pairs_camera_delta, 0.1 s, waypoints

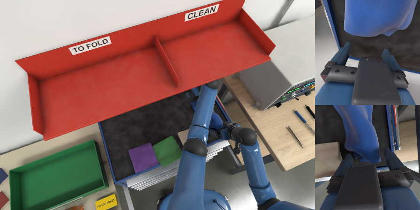R 332 125 997, -16 -2 99, 93 -33 14, 94. L 219 -78 1091, -12 9 99, -89 44 -15, 94. Base. Camera 991, -2 -44 -90

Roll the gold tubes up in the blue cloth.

R: position x=+0 y=+0 z=+1 rotation rx=-0.4 ry=-0.1 rz=+0.0 grip=-1 | L: position x=+9 y=-3 z=+2 rotation rx=-0.9 ry=+0.6 rz=+6.3 | base forward=+0 left=+0 turn_left=+0.0
